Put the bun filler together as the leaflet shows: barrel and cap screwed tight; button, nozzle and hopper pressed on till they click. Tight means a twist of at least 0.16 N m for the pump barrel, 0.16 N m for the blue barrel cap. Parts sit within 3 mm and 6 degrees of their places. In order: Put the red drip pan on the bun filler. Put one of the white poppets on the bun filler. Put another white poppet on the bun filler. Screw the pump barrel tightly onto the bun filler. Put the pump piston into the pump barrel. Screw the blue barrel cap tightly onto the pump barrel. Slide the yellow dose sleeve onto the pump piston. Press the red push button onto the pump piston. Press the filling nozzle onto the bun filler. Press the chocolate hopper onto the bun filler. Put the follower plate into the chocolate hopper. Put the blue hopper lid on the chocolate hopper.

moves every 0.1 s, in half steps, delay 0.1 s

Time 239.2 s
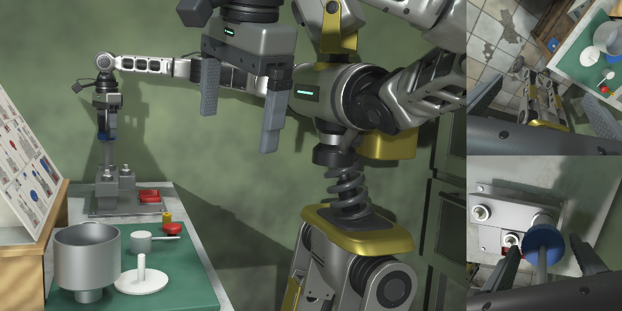C511 R409556596500600500432500573068e481504598 L502519387493597525442476578110e573491374

R500500500500394500500
R500500500500394500500
R500500500500394500500
R500500500500394500500e503496500
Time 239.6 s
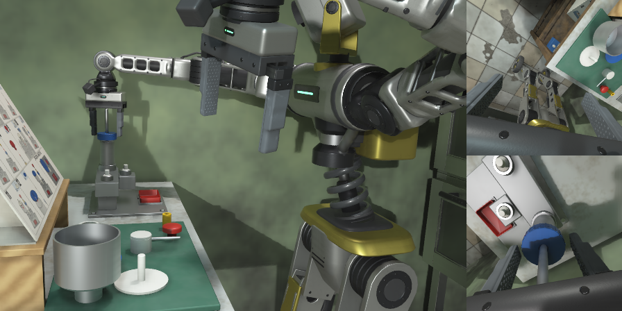C511 R409555596500600500401500511068e481505598 L502519387493597525442476578110e573491374

R500500500501394502500
R500498500500402500500
R500500500500440500500
R498500501500480500500
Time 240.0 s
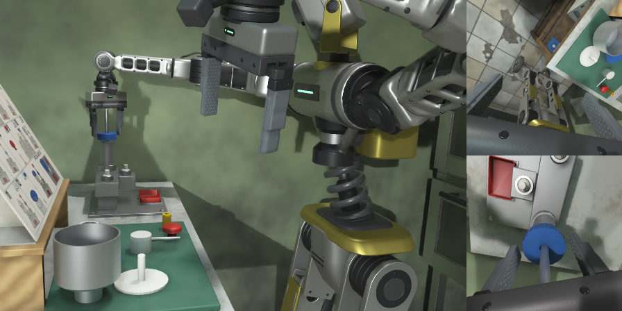C511 R409555596500600500422500438068e481505598 L502519387493597525442476578110e573491374

hold
R500500500500500500476
hold
hold
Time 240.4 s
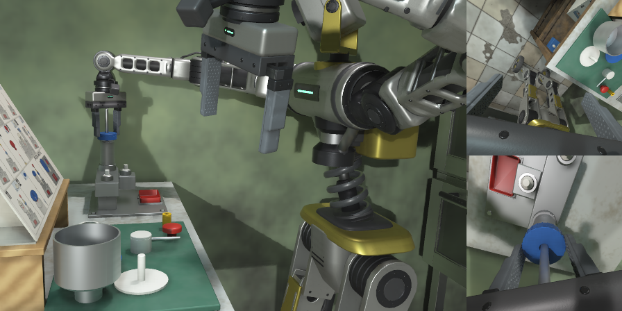C511 R409555596500600500428500431055e481505598 L502519387493597525442476578110e573491374

hold
R500500500500508500500
R500500500500546500500
R500500500500588500500
R500500500500606500500e503496500
